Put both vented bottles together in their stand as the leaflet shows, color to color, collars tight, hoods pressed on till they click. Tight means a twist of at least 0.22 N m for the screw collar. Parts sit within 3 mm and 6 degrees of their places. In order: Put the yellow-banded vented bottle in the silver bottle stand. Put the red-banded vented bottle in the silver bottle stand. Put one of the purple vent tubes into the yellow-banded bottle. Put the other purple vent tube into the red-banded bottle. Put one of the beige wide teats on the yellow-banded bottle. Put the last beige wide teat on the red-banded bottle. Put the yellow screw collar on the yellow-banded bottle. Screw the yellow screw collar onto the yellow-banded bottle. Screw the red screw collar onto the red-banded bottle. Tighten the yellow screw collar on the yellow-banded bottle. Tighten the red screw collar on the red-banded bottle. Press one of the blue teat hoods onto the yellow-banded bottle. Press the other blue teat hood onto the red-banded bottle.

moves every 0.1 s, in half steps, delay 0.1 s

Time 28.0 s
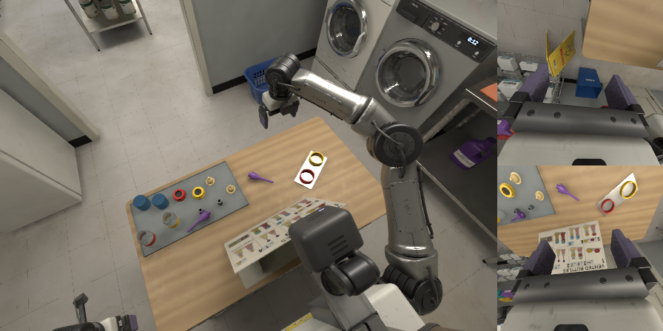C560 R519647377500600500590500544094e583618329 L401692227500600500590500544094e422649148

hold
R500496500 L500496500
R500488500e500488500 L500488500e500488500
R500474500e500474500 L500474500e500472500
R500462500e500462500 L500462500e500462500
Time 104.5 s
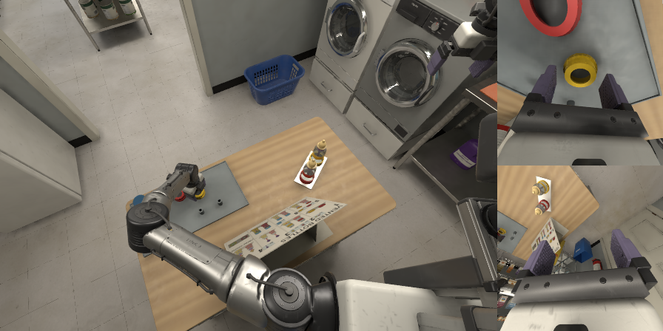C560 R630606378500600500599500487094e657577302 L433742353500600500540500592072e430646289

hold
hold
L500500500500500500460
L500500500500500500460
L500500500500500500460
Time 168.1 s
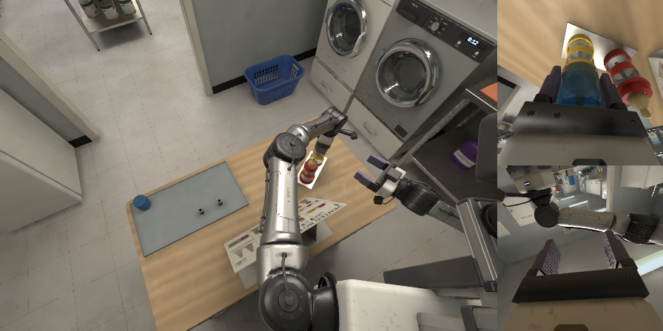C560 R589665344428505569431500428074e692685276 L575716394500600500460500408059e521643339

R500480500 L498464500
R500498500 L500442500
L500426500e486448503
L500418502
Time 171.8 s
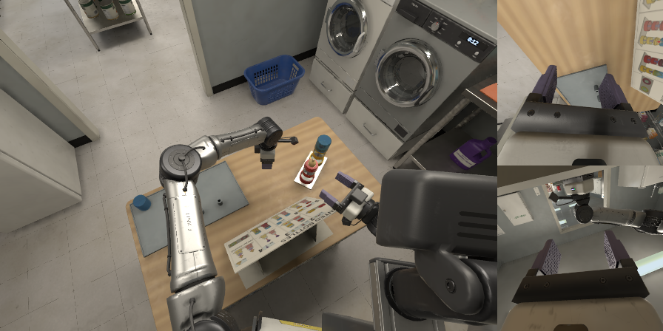C560 R556663325430505571429500430074e658683255 L506701368500600500503500400071e445626318

L407514481500460500500
L409514481498460500500
L411512482498462500500e436496464
L411514482500462500500e437496462
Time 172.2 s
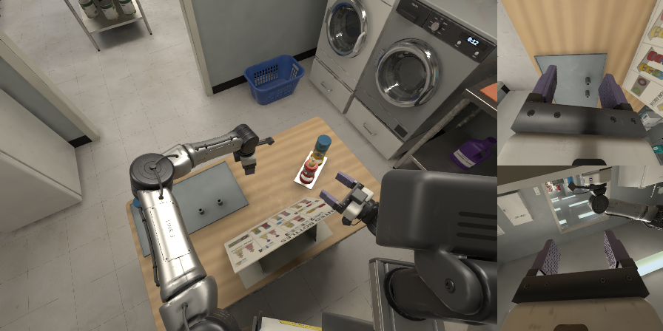C560 R556663325430505571429500430074e658683255 L487703364500600500532500405071e430627311

L411514482500462500500e442502463
L413512482500462500500e443504460
L415512481500462500500e447504459
L415514481500460500500e451506460
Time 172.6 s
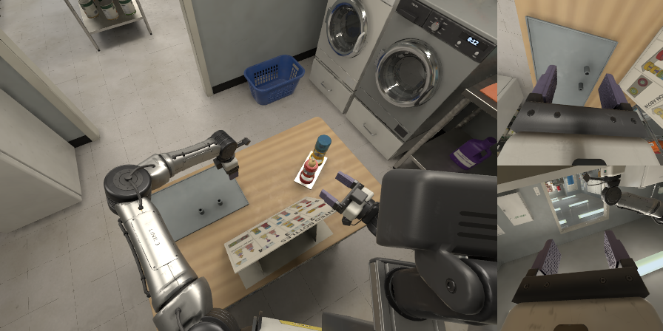C560 R556663325430505571429500430074e658683255 L470706361500600500554500416071e421627305

L414514484500460500500e453506458
L414512484500462500500e457502459
L414512484500462500500e459504458
L415512481500462500500
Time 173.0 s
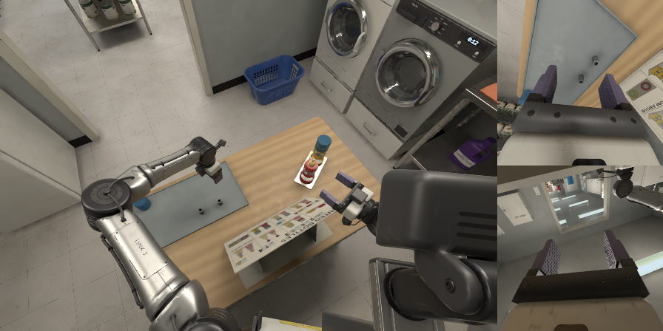C560 R556663325430505571429500430074e658683255 L450709357500600500577500437071e408628294

L413514482498460500500
L413514482498462500500
L411512482500462500500
L411512482500462500500
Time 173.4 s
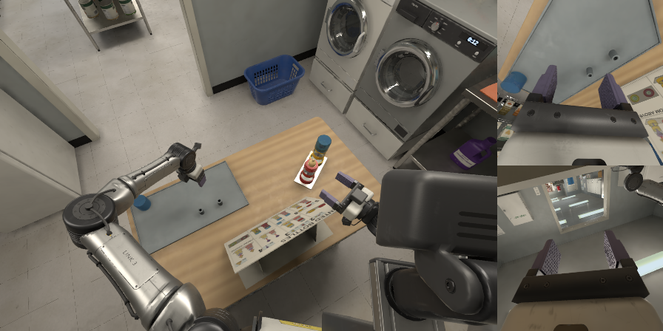C560 R556663325430505571429500430074e658683255 L432712353500600500592499461071e401630285

L411514482500460500500
L409514481500460502500
L409514481500462502500e480502468
L407514479500462500500e483502471
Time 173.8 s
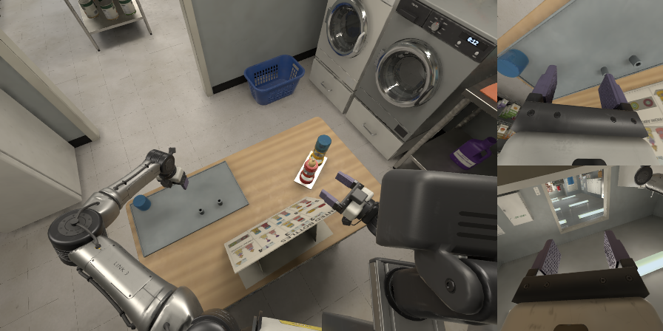C560 R556663325430505571429500430074e658683255 L413714349500600500599500489071e396632277

L403514482500462500500e487510470
L400514479500462500500e486516475
L398516477500460500500
L396518480500462502500
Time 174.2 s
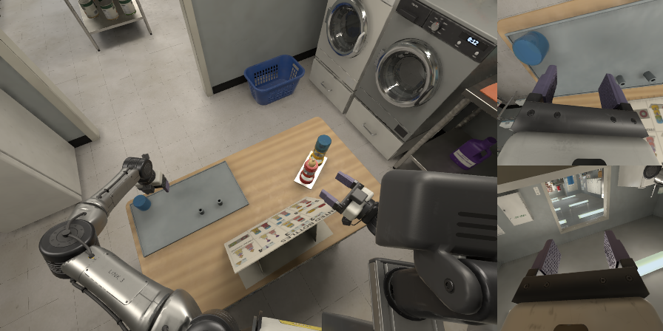C560 R556663325430505571429500430074e658683255 L392718345501600500599499517071e393634272

L403522480500466502500
L418528483500470500500
L444532489500478500500
L470534495500486502500
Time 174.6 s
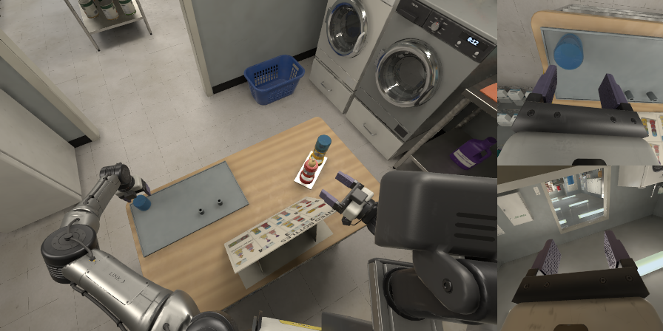C560 R556663325430505571429500430074e658683255 L373723341501600500591500541071e394638273

L489528498
L498520500
L500512500
L500508500
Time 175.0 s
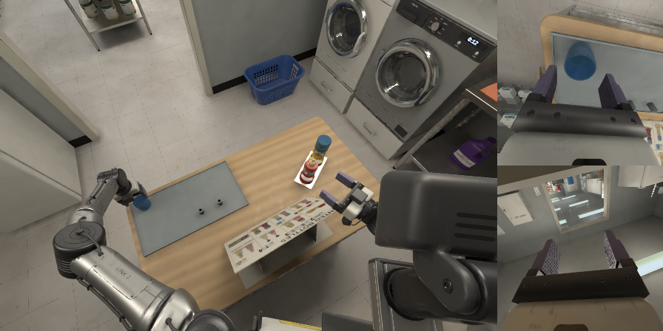C560 R556663325430505571429500430074e658683255 L371728341500600500590500544071e395640275

hold
hold
hold
hold
L500526500
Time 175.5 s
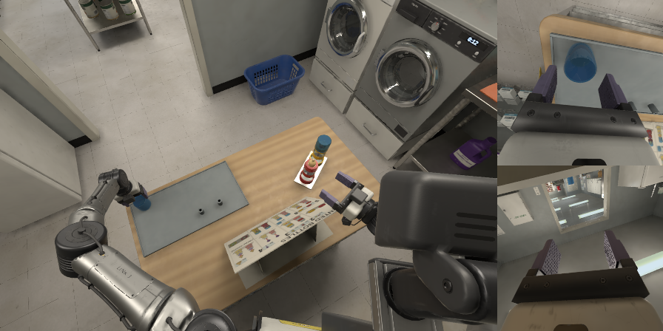C560 R556663325430505571429500430074e658683255 L371729341500600500590500544071e395640275

L500552502
L502566501
L500564500
L498556499500498500500
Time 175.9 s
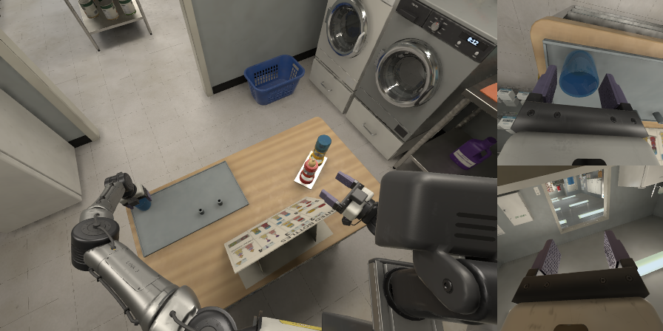C560 R556663325430505571429500430074e658683255 L371741341500600500590500544071e400648280

L500542500
L500524500
hold
hold
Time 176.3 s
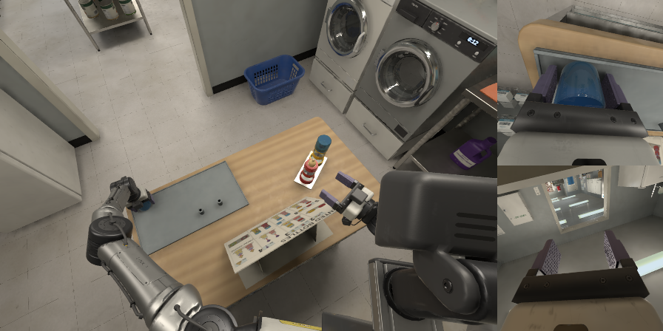C560 R556663325430505571429500430074e658683255 L371747341500600500589500545071e402653282

L500498500500500500460
L500500500500500500460
L500500500500500500460
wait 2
L500500500500500500460
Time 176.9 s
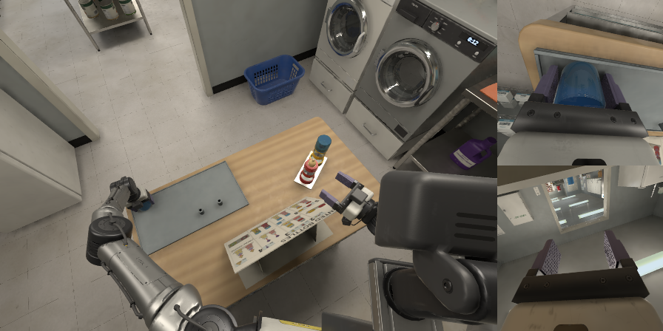C560 R556663325430505571429500430074e658683255 L371747341500600500589500545059e402653282

L500500500500500500490
L500500500500500500490
L500500500500500500490
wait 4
L500480500e493480498
L504458501e483462488
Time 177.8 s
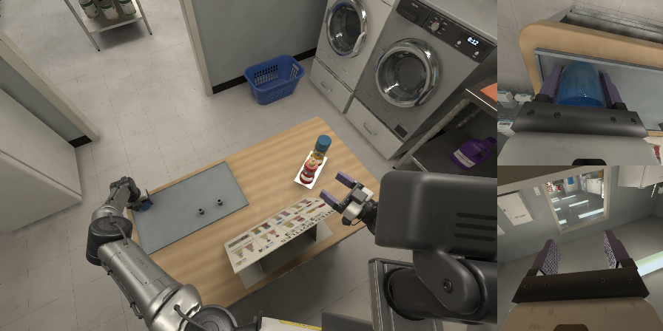C560 R556663325430505571429500430074e658683255 L371745341500600500589500545058e402651282

L526440506500502500500e474446478
L556438509500506500500e473444474
L583450513500508498500e481454480
L600464515500510498500e489470490
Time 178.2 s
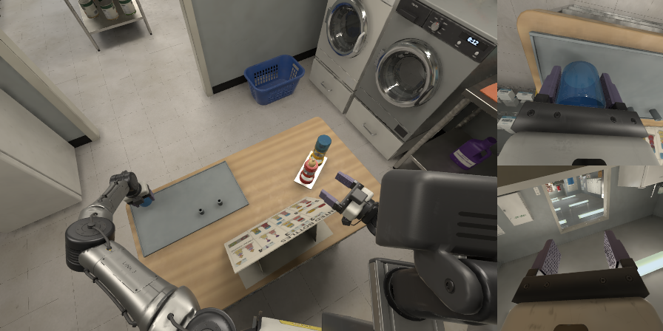C560 R556663325430505571429500430074e658683255 L379734342500600500591500542058e397643278

L609472517500510500500e498476499
L607474517500510500500
L608476519500512498500
L607478517500512498500
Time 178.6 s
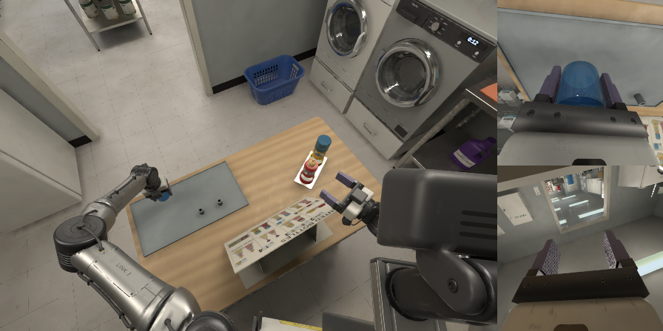C560 R556663325430505571429500430074e658683255 L404728346500600500594500534058e397636278

L609476517500510500500e515486527
L609476517500512500500e521486534
L607474517498512500500e525488537
L607474517498512499500e531488544
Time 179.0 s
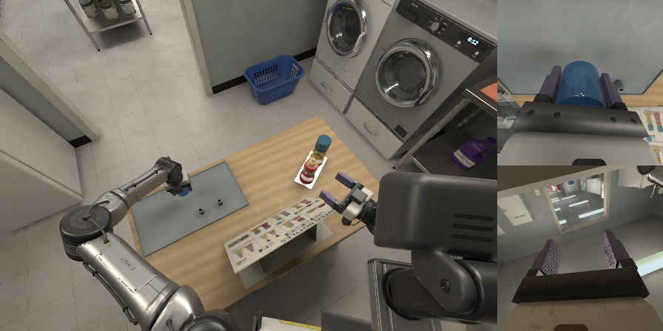C560 R556663325430505571429500430074e658684255 L424723349500600500596500527058e400635283

L607478517500512498500e533488543
L607478517500512500500e538488546
L607474517500512500500
L608474519500512500500
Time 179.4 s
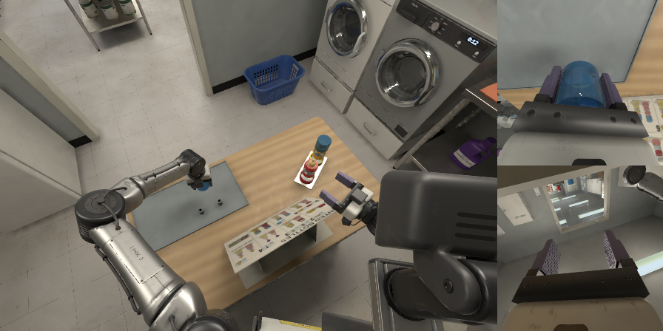C560 R556663325430505571429500430074e658683255 L449718353500600500598500518058e409631295

L607476517500514498500
L609478517500514498500e555490548
L607476517500512500500e564486552
L607476517500512500500
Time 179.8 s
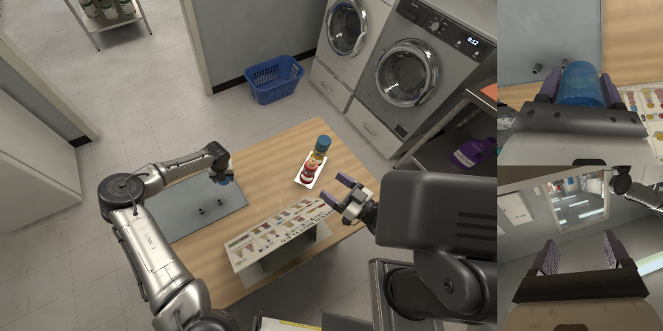C560 R556663325430505571429500430074e658683255 L472713357500600500600500508058e421629305

L607474517500512500500
L607476517500512500500
L607476517500512500500e576492541
L607476517500512500500e581488538
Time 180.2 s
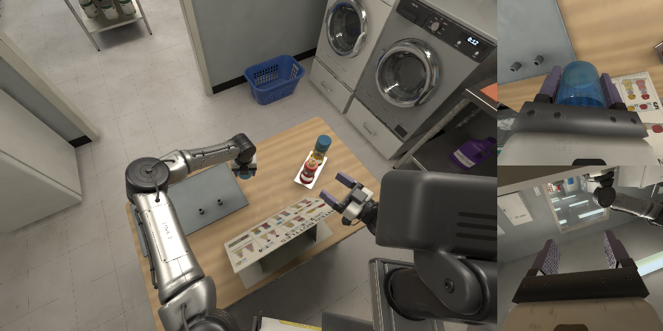C560 R556663325430505571429500430074e658683255 L491708360500600500600500501058e432629312

L607476517502512500500e585488535
L607476517502512500500
L609472517500512498500
L607478517500512498500
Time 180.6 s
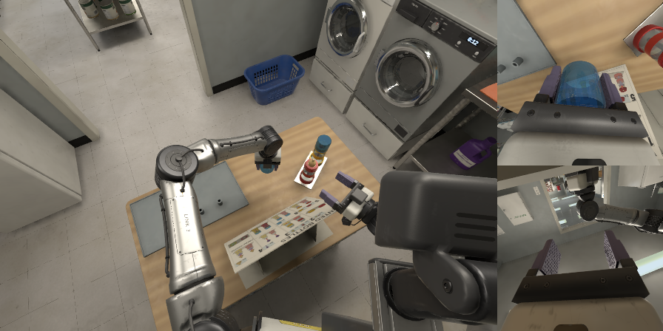C560 R556662325430505571429500430074e658683255 L514703364500600500600500492058e449627320

L607476517500512500500
L607476517500510500500e602498514
L609476517500510500500e605498507
L605478518502510500500e606504503
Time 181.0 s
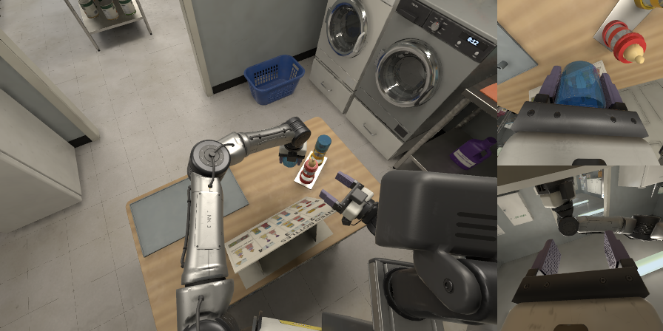C560 R556663325430505571429500430074e658683255 L540697368500600499599500483058e475627324

L600486515502508500500e602512496
Re500502502 L590492513502508500500e599516490
L564508509e574520492
L534520506500504500500
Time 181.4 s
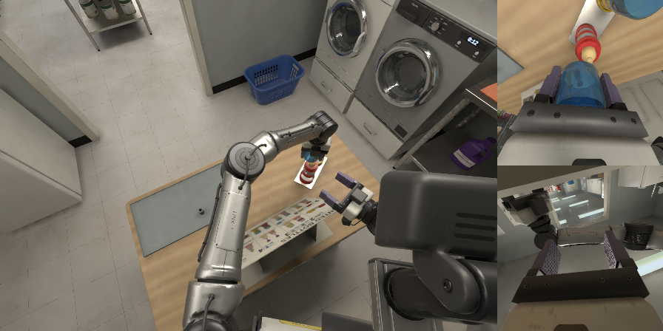C560 R556663325430505571429500430074e658683255 L558696371500600500598500478058e495631322

L513526503
L504520501
L500514500
L498510500
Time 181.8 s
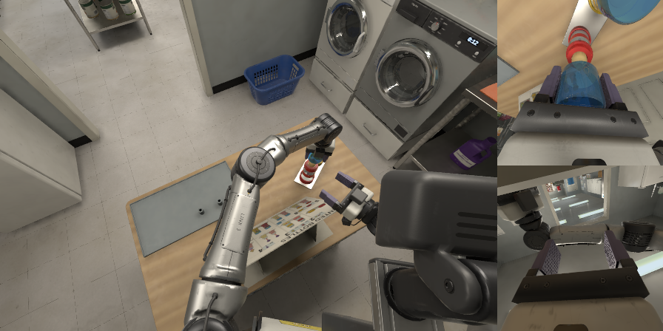C560 R556663325430505571429500430074e658683255 L560700371500600500597500477058e498634322

hold
hold
hold
L499514502
L497532503502500500500
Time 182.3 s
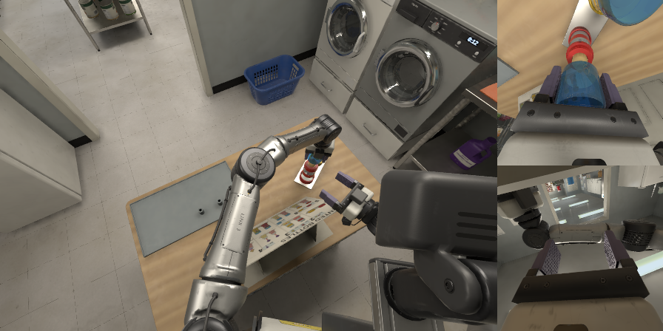C560 R556663325430505571429500430074e658683255 L560702371500600500597500477058e498635322

L499542502
L500540502
L500536500
L500534500
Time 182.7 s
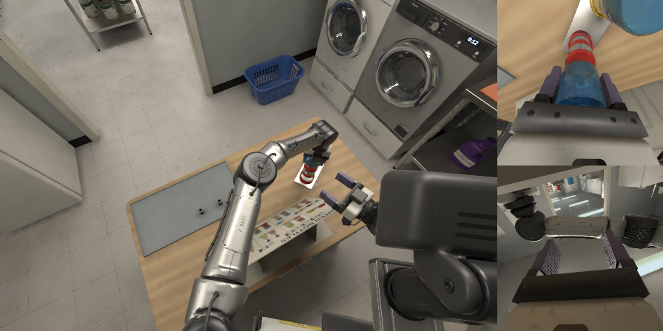C560 R556663325430505571429500430074e658683255 L559710371500600500597500477058e499640321

L500530500
L502528500
L500524500
L500518500
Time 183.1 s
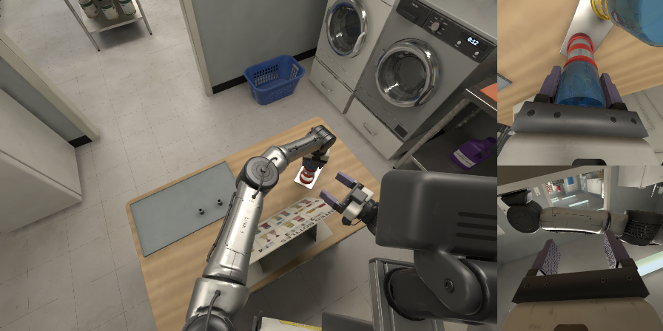C560 R556663325430505571429500430074e658683255 L559716371500600500597500477058e501645320

L500510500
hold
hold
L498512500
L498518500
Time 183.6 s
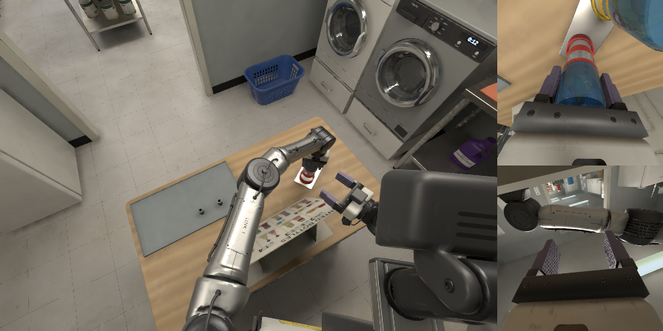C560 R556663325430505571429500430074e658683255 L560716372500600500597500477058e501645320

L498524499
L497528497
L497528497
L497526497
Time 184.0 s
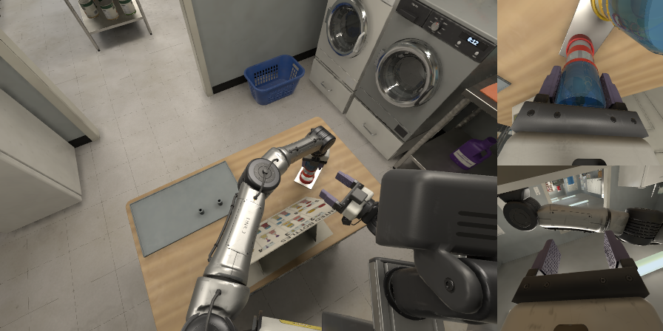C560 R556663325430505571429500430074e658683255 L560717372500600500597500477058e502646320

L497516497e500498500
L497506497
L498496499
L498486499
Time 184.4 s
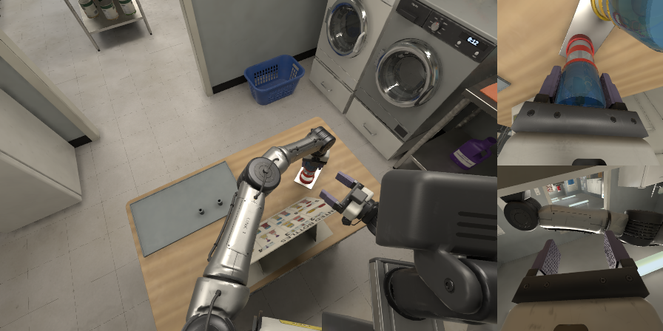C560 R556663325430505571429500430074e658683255 L560717371500600501597500477058e501644320

L500486500
L500492502
hold
hold
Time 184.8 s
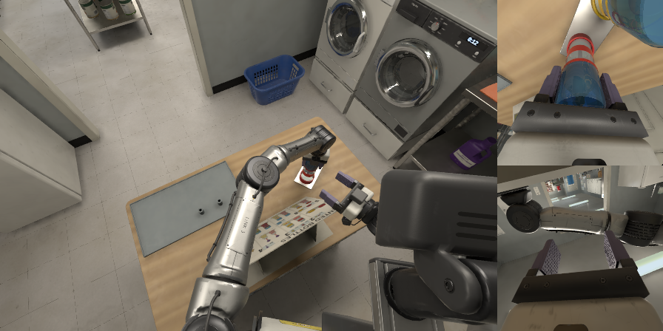C560 R556663325430505571429500430074e658683255 L559715371500600500597500477058e501643320

L500502500
L500506500
L500508500
L500508500498500500519
hold
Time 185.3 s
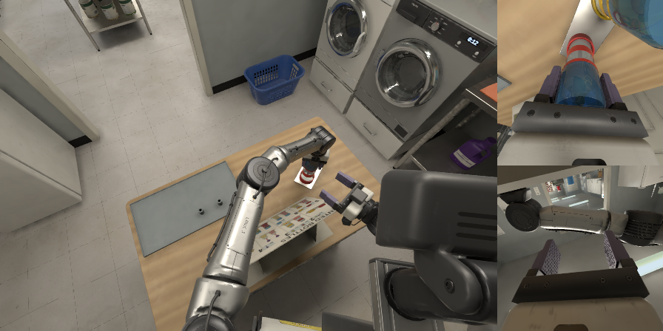C560 R556663325430505571429500430074e658683255 L559716371500600500597500477058e501644320

L500502500
hold
hold
hold
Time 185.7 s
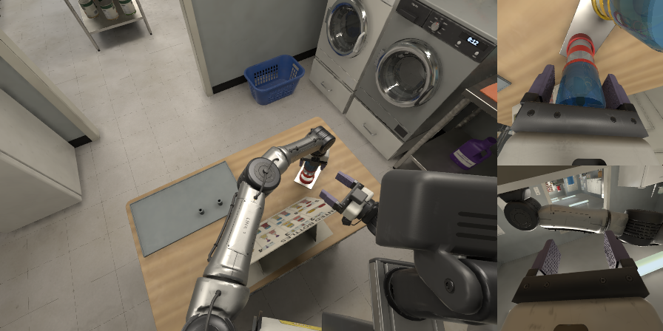C560 R556663325430505571429500430074e658683255 L559717371500600500597500477077e501644320

L500498500
L500480500
L500458500
L500432502
L500416498
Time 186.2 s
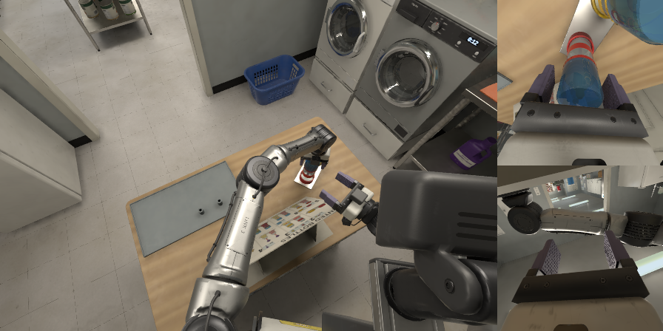C560 R556663325430505571429500430074e658683255 L559711371500600500597500477077e499640321

L495406489e467432510
L486410477
L473424457
L463444439
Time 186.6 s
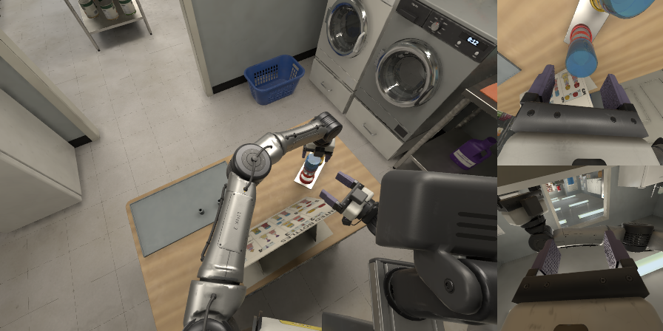C560 R556663325430505571429500430074e658683255 L558692368500600500597500477077e490626323

L465462439500500500500
L471474449e448462498
L485486471e477478499
L493496489
